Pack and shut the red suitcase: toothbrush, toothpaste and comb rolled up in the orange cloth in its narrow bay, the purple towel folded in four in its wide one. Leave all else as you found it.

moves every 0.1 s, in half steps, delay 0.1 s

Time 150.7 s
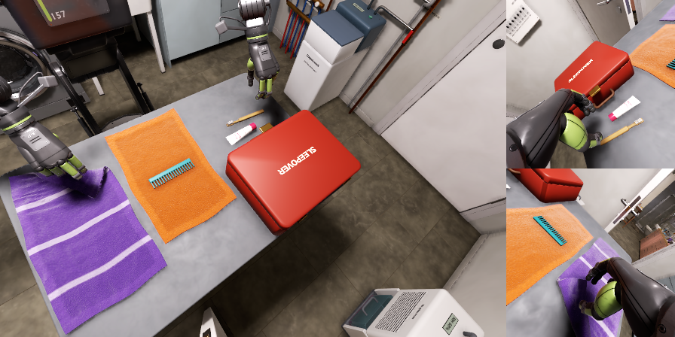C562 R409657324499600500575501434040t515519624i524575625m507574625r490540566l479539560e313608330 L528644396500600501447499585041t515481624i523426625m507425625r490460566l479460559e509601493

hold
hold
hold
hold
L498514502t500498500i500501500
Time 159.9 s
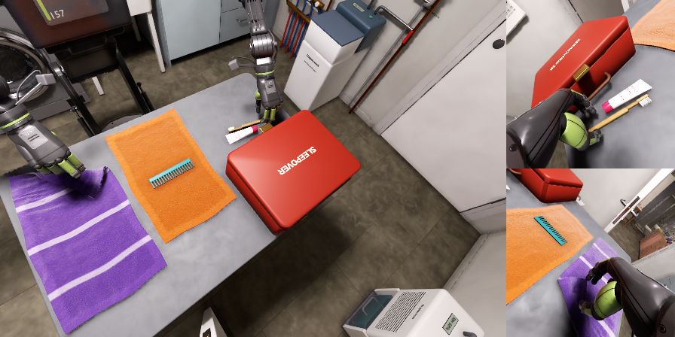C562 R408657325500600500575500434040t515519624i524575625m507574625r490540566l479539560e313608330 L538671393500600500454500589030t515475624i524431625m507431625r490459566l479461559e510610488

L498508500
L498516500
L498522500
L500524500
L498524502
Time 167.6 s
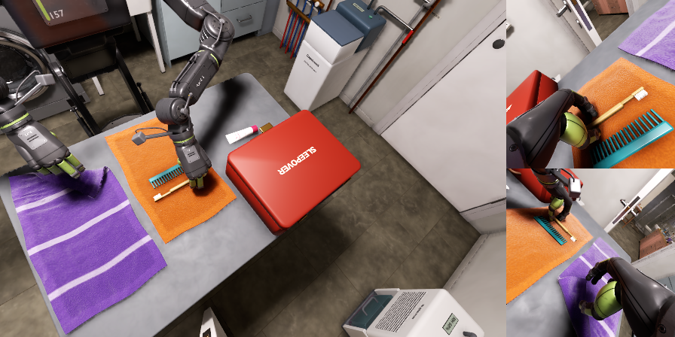C562 R407657325500600500575500434040t515519624i524575625m507574625r490540566l479539560e313608330 L484677329500600500444500583028t516477624i524434625m509433625r490459558l478460553e495621423

L502456502r500500502l500500502
L502440506498502498500r500500502l501500502
L507430514496502498500r500500502
L519430527494502498500r500500502l501500502
L538446548492504496500r500500502l500500502
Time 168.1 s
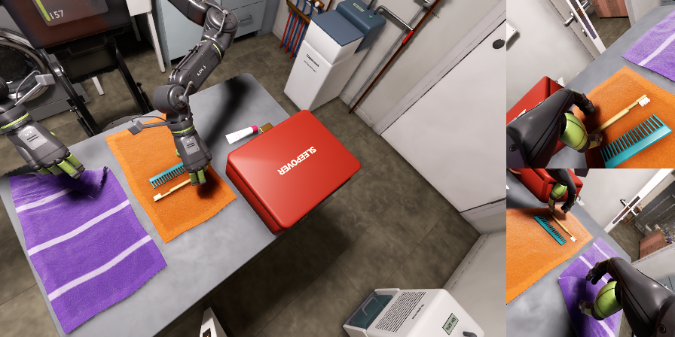C562 R407657325500600500575500434040t515519624i524575625m507574625r490540566l479539560e313608330 L484665330501600498445502583042t515482624i524425625m507425625r490459562l479461557e497615425

L556466569490506493500r500500502e548484581
L568484584490506495500r500500502
L569494588492504496500l500500501
L569500588492504496500
L573498588492504496500
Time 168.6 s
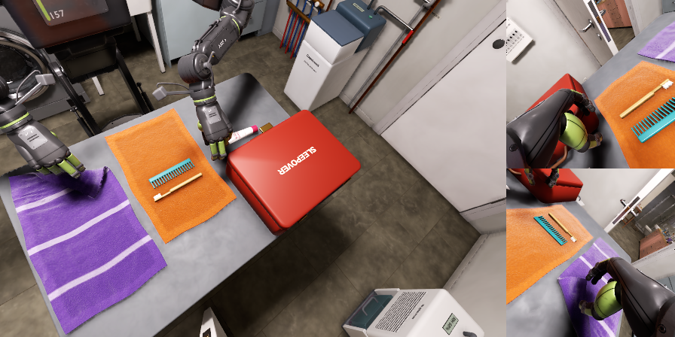C562 R408657325500600500575500434040t515519624i524575625m507574625r490540566l479539560e313608330 L499657348506599490449511585042t515482624i524425625m507425625r490459565l478461559e509612447

L575500588492504496500e516488611
L574500586492504496500m499500501
L572506586492504496500
L564514579490506495500
L551534563490506495500
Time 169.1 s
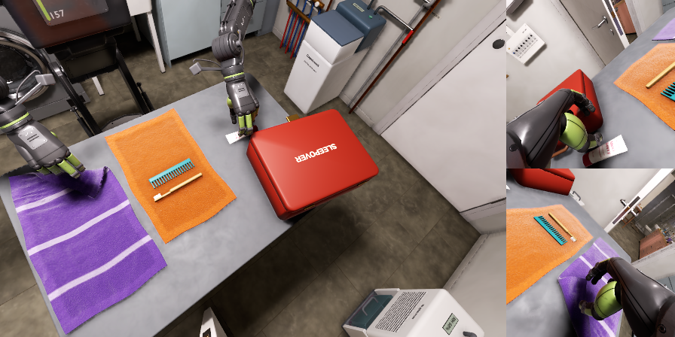C562 R407657325500600500575500434040t515519624i524575625m507574625r490540566l479539560e313608330 L518657370510598482453520586042t515482624i524425625m507425626r490459566l478461560e512610476

L536548544492504496500m499500500
L517546521494502498500
L508536508496500498500
L502518502
L500504502500500500500m500500499
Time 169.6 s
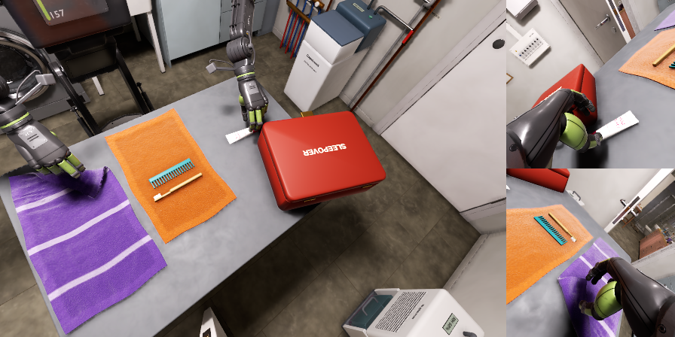C562 R407657325500600500575500434040t515519624i524575625m507574625r490540566l479539560e313608330 L526668380512596475457528586042t515482624i524425625m506425626r490459566l478461560e509612488

hold
hold
L498498500
hold
L498500502500502500500
L500504504500508500500
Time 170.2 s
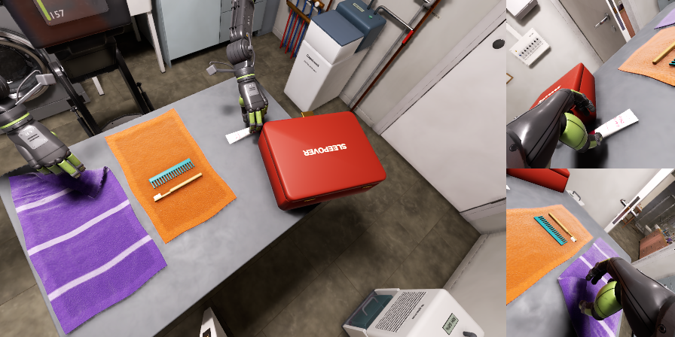C562 R408657325500600500575500434040t515519624i524575625m507574625r490540566l479539560e313608330 L526669380512596475458528586042t515482624i524425625m506425625r490459566l478461560e509612488

L502512504500512500500
L502520504500512500500
L500528504500508500500
L500532504
L500526502
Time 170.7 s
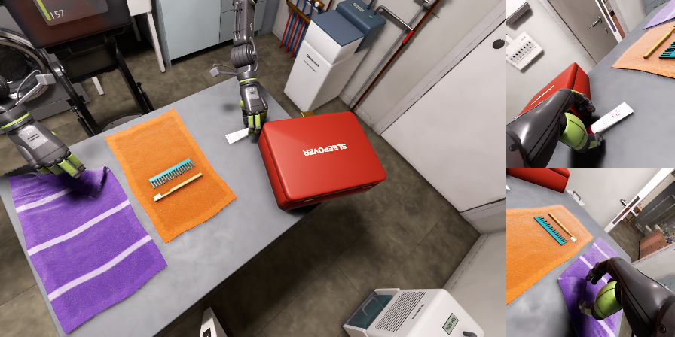C562 R408657325500600500575500434040t515519624i524575625m507574625r490540566l479539560e313608330 L527674381510596475465527590042t515482624i524425625m506425625r490459566l478461560e509613488

L498520500
L498510500
L498504502
Lt501500500
hold
hold
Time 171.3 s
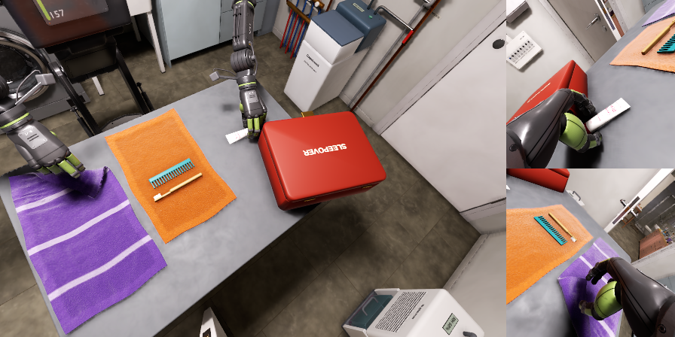C562 R407657325500600500575500434040t515519624i524575625m507574625r490540566l479539560e313608330 L527677381510596475465527590041t515481624i524425625m506425625r490459566l478461560e509615487

Lt501496500i500505500m500504500
hold
Lt500496500m500504500
Lt500497500i500505500m500504500
Lt500497500i500505500m500504500
Lm500504500
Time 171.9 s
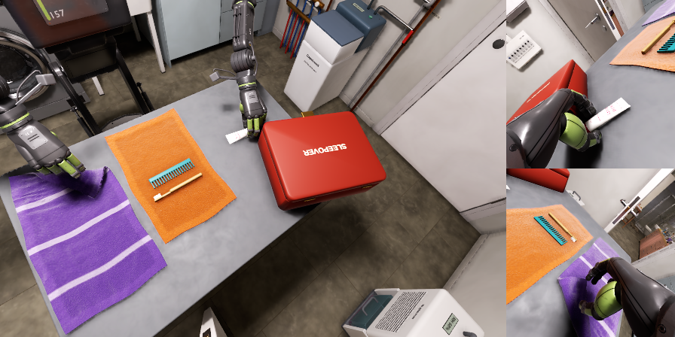C562 R408657325500600500575500434040t515519624i524575625m507574625r490540566l479539560e313608330 L527678381510596475465527590032t515477624i524431625m506430625r490459566l478461560e509615487

Lt500497500i500505500m500504500
Lt500497500i500505500m500504500
Lt500497500i500505500m500504500
Lt500502501i500499500m500504501
Lt500502500m500504500
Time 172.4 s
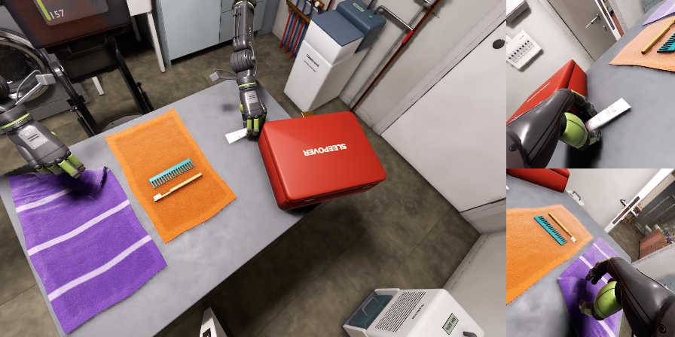C562 R408657325500600500575500434040t515519624i524575625m507574625r490540566l479539560e313608330 L527678381510596475465527590023t515474624i524436626m506436625r490459566l478461560e509615487

Lm500505500
Lt500497499i500503499m500501499
Lt501492499i499506499m500502499r500500499l501499499
Lt501487498i499507499m500503498r500500497l501499497
Li499506499m500505498
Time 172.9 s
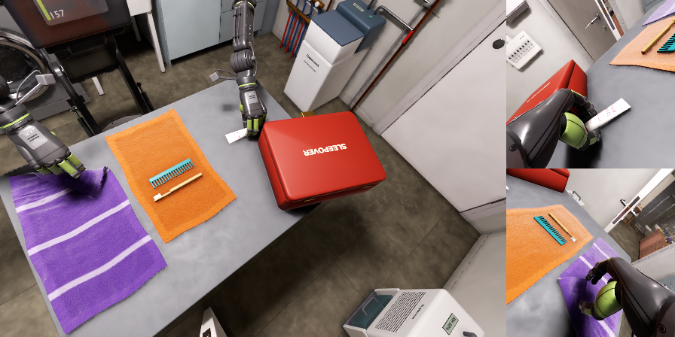C562 R408657325500600500575500434040t515519624i524575625m507574625r490540566l479539560e313608330 L527678381510596475465527590022t515474624i524437625m506438625r490459565l478461559e509615487

Li499507498r500500497
Lm500506498r500500497l500500498
Ll500500498
Lr500500497l500499498
Lr500500497l501499498
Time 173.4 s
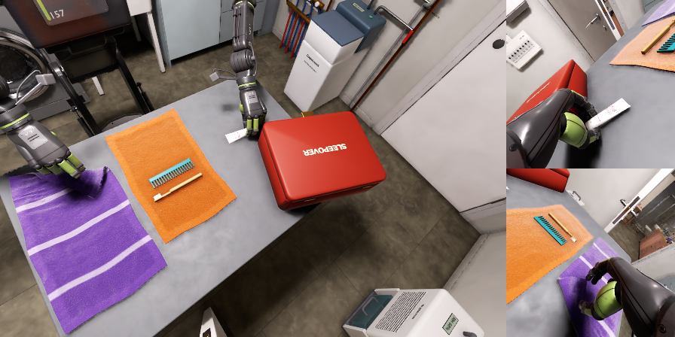C562 R408657325500600500575500434040t515519624i524575625m507574625r490540566l479539560e313608330 L527678381510596475465527590019t515472624i523438625m506439625r490459561l479460555e509615487

L498498502
L498492502r500499497l500499498
L498480500
L496462498e504480500
L486450491498498500500r499499499l500499498e504480500
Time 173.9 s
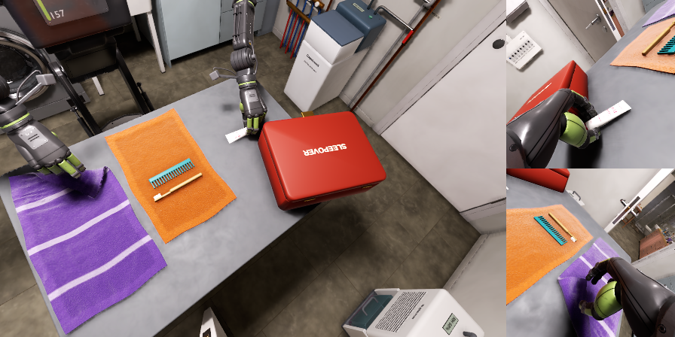C562 R408657325500600500575500434040t515519624i524575625m507574625r490540566l479539560e313608330 L527676381510596475465527590019t515472624i523438625m506439625r490458557l478459552e509614488

L475444481e505488490
L458454468500496500500e505500472
L438466451502492500500e507514448
L423480438500490500500e506526430
L417492434500490500500e502532420
